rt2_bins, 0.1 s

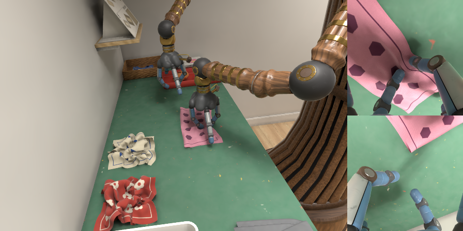R 712 -169 139, 0 0 -100, 98 19 0, 39, tips 0 -29 178, 146 0 157, 0 30 178, -146 0 158. L 588 74 22, -1 0 -100, -100 -1 1, 20, tips 0 25 182, 146 0 157, 0 -15 179, -140 0 160. Base. Camera 731 965 644, 0 -85 -52, -99 7 -10

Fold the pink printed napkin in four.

0 128 128 128 128 128 128 204 128 128 128 128 128 128 128 128 128 128 128 128 128 128 128 128 128 128 247 128 125 127 128 128 128 128 128 128 128 128 128 128 128 128
